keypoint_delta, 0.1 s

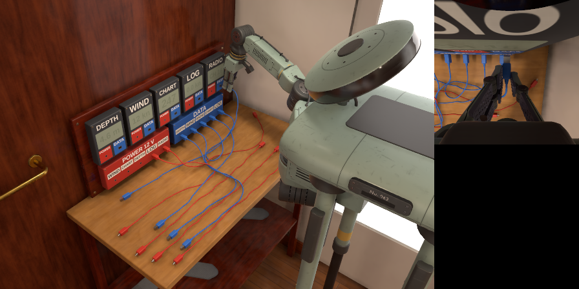R 51 845 1520, -19 97 15, 62 0 79, 14. Base. Camera 1832, 0 61 80, 100 0 0

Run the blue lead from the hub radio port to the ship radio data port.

R496500503508500511492500489 B500500500
